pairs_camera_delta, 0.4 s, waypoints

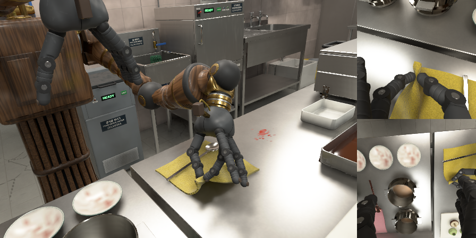R -145 -59 408, 8 90 42, 80 -31 51, 126, tips 0 -75 145, 23 74 147, 0 74 147, -23 74 147. L 56 116 536, -23 94 -24, -78 -4 62, 1, tips 0 10 145, 23 -86 142, 0 -9 148, -23 -84 142. Camera 389, -8 -90 -42

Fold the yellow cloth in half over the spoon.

R: position x=+0 y=+0 z=+0 rotation rx=+0.0 ry=+0.0 rz=+0.0 | L: position x=-34 y=-29 z=+26 rotation rx=-9.7 ry=+12.4 rz=-5.5 grip=-1 thumb thumb_x=+0 thumb_y=-22 thumb_z=-12 index index_x=+0 index_y=-2 index_z=-1 middle middle_x=+0 middle_y=+35 middle_z=-22 ring ring_x=+0 ring_y=+6 ring_z=+3
